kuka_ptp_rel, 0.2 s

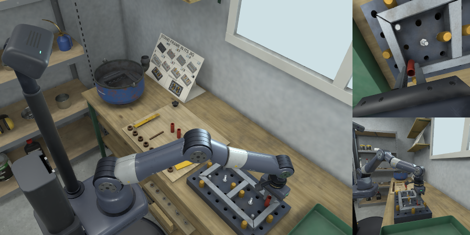R joints 39 67 37 0 76 -40, 558 -408 94, 0 0 -100, -1 100 0, 20. Torso joints 464. Base. Camera -157 -660 1169, 46 56 -68, 78 -63 1

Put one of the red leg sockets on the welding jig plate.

PTP_REL {A1 0.08, A2 0.02, A3 -0.01, A4 0.00, A5 0.00, A6 -0.08}
GRIP(34.0)
